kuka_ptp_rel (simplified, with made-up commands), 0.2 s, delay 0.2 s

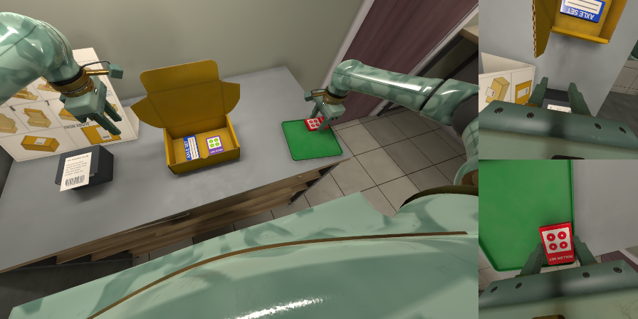R joints 60 65 -70 84 101 -86 -43, 475 -449 24, 2 0 -100, 100 -5 2, 55. L joints 84 39 -73 89 120 -120 -3, 538 223 176, 0 -1 -100, -100 2 0, 40. Torso joints 310. Base. Camera 138 -19 547, 45 -14 -88, -30 -96 0

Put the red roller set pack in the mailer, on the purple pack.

R: PTP_REL {A1 4.15, A2 0.59, A3 -0.08, A4 5.01, A5 3.78, A6 -6.61, A7 12.94}
R: GRIP(52.6)
L: PTP_REL {A1 -0.04, A2 -0.12, A3 0.01, A4 -0.23, A5 -0.05, A6 0.01, A7 -0.13}
